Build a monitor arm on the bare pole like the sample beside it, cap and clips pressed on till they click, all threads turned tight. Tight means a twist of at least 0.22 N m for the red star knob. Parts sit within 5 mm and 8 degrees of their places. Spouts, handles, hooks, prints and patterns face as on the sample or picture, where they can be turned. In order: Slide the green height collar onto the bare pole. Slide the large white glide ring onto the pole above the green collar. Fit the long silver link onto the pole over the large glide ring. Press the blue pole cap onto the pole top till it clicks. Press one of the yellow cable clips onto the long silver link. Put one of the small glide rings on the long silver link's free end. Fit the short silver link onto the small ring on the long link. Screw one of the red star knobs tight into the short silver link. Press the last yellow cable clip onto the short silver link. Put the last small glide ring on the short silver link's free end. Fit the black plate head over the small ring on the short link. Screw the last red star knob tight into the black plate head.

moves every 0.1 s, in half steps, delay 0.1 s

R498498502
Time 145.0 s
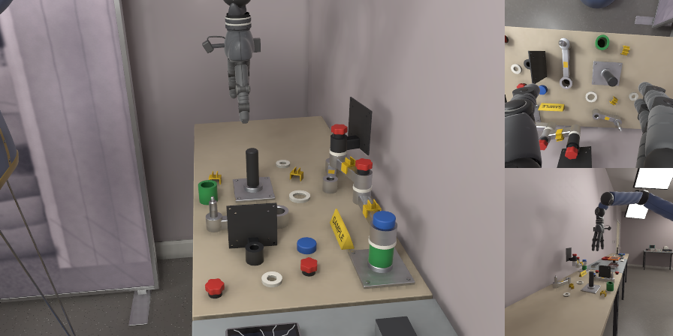C526 R491604556500600499491501600152t500408677i515590678m485590678e425493469

R498498502 B503500501
B510502504
B521504508
B530506512
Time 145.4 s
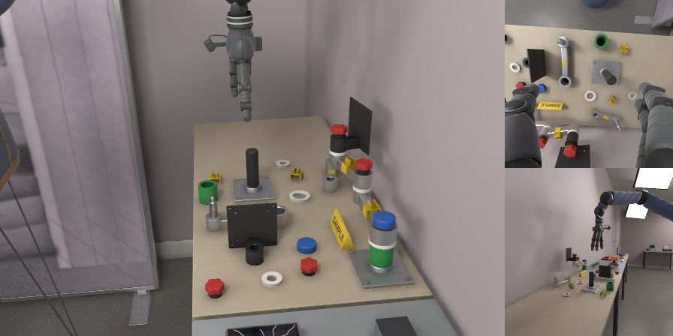C526 R494604559500600500490500599152t500408677i515590678m485590678e430493472

B538507515
B542508517
B544508518
B543508517
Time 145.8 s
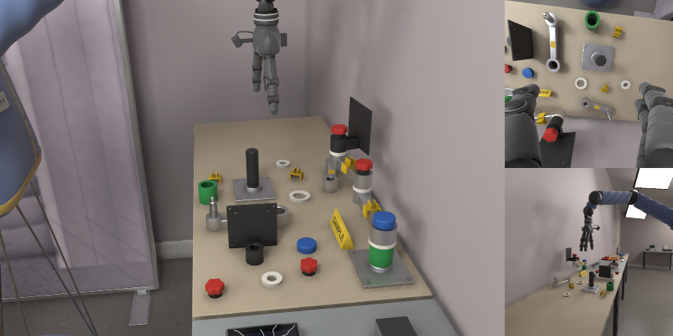C526 R511605574499600499485500599152t500408677i515590678m485590678e450493484

B540507516
B534506513
B525504510
B515502506
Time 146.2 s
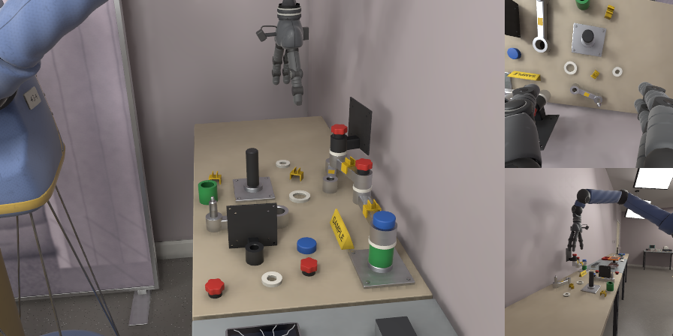C526 R524605586499600499481501598152t500408677i515590678m485590678e466492494

hold
hold
hold
hold
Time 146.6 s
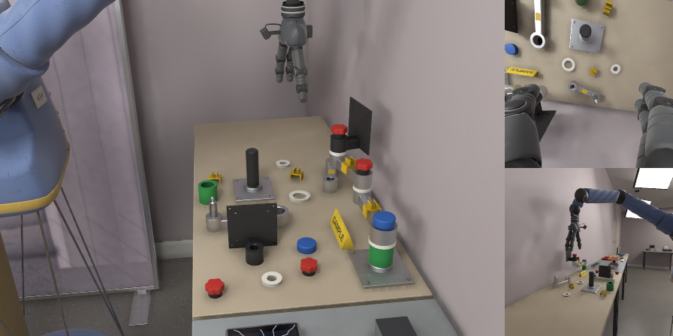C526 R524604587500600500481500598152t500408677i515590678m485590678e467492494

hold
hold
hold
hold
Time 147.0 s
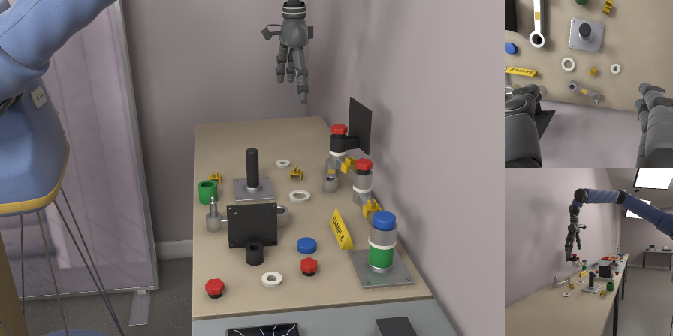C526 R525605588499600499481500598152t500408677i515590678m485590678e468493495

hold
R498498502
hold
hold
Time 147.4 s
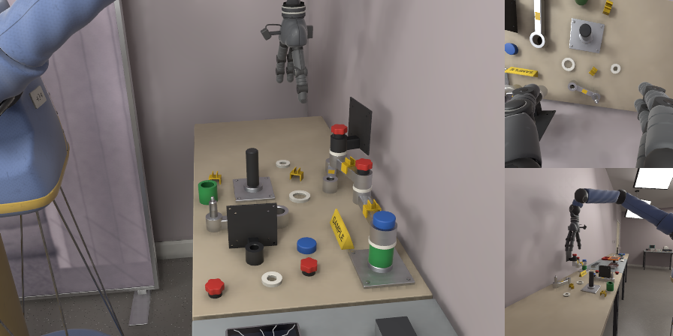C526 R525604587500600499481500598152t500408677i515590678m485590678e468493495

hold
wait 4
R492502500t500503500i500497500m500497500
R484506498t500512500i500489500m500489500
R478510494i500488500m500488500
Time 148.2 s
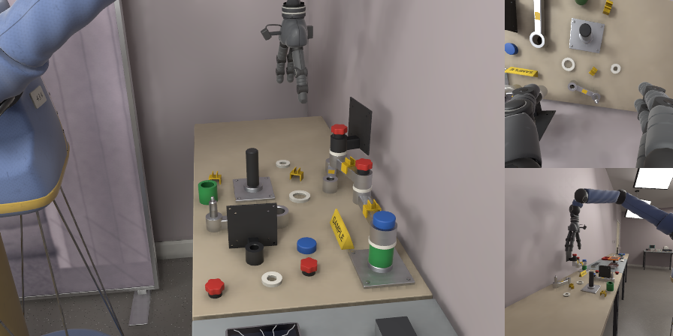C526 R524605587500600499481500598152t500409677i515589678m485589678e468493495

R472514492500498500500t500510499i500489499m500489499
R464520487500494500500t500508499i500490499m500490499
R456526487500492500500t500507500i500489500m500489500
R452528485500492500500t500506500i500488500m500488500
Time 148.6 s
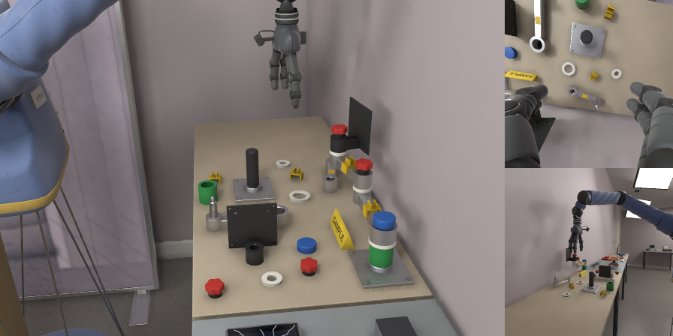C526 R518609585500600499478501598126t500424676i515572678m485572678e468494489

R452530483500492500500t500506500i500488500m500488500e502510472
R452530483500492500500t500507500i500488500m500488500e500508474
R450530483500490500500t500508500i500488500m500488500e502512472
R450530483500490502500t500508500i500488500m500488500e504514472
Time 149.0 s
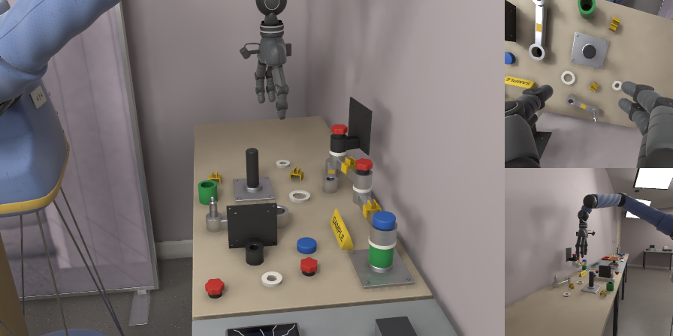C526 R509616581500600500472501596103t500432677i515558678m485558678e468496483

R450532483500490502500t500509500i500488497m500488497
R452532483500492500500t500509500i500488491m500488491
R452530483500492500500t500510500i500494496m500494496
R450530483500490500500t500510500i500496495m500496495
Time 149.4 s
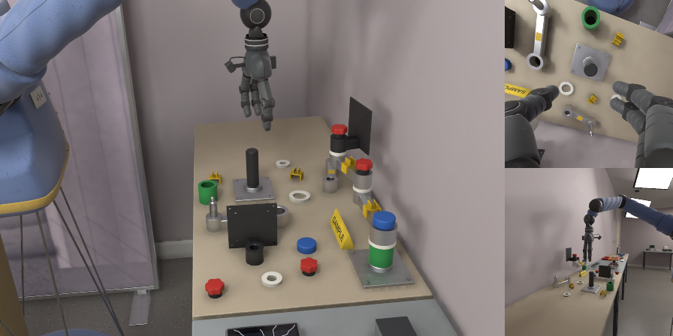C526 R499623577500600500466500594077t500443677i515542673m485542673e469498478

R450530481500490502500t500511495i500499497m500499497e504512478
R452530481500492502500t500508494i500500499m500500499e502512480
R452530483500492500500t500509500i500494498m500494498e504514482
R450532483500490500500t500501498i500500499m500500499e506518482
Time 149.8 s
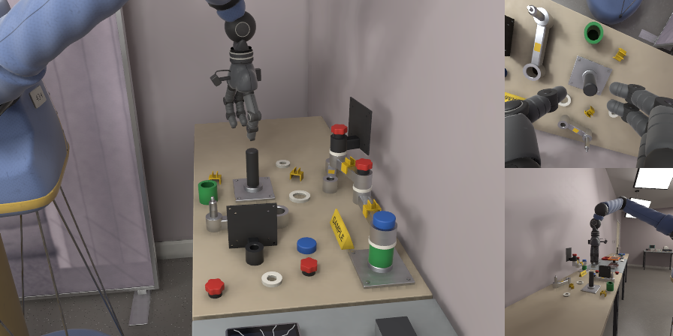C526 R489630573500600500459500591063t500455672i515541670m485541670e469500474

R450530483500490500500t500504498i500498499m500498499e506516482
R450532483500490500500t500511496i500495499m500495499e506518484
R450532483500492500500t500501497i500501500m500501500e506518484
R452532483500492502500t500497497i500503500m500503500e508518486
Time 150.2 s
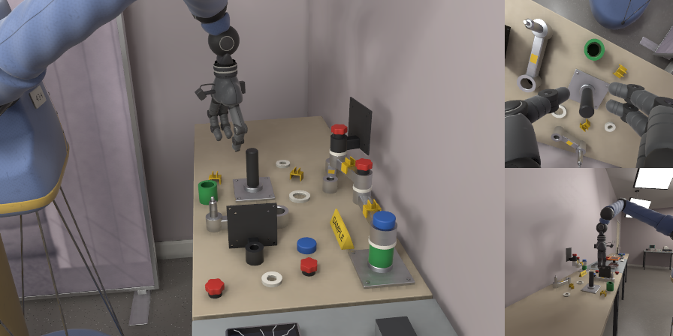C526 R479637569500600500453500588051t500463670i515536669m485536669e470503471

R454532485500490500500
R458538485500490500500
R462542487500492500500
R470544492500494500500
